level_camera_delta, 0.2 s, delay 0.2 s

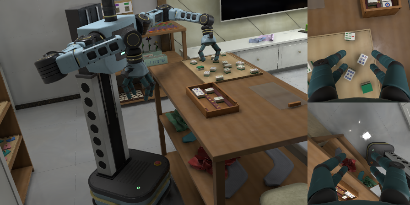R -105 459 1072, 1 100 0, -89 0 45, 56, tips 19 -36 131, 19 36 131, -19 36 131, -19 -36 131. L 262 539 1671, -2 90 -43, -100 -5 -5, 57, tips 19 36 131, 19 -37 132, -19 -36 131, -19 36 131. Base. Camera 648, -5 42 91, 99 11 0

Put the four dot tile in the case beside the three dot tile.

R500500500500500500500t500500500i500499500m500500500r500500500 L549505646501510496501t500500500i500500500m500500500r500500500 B500500500
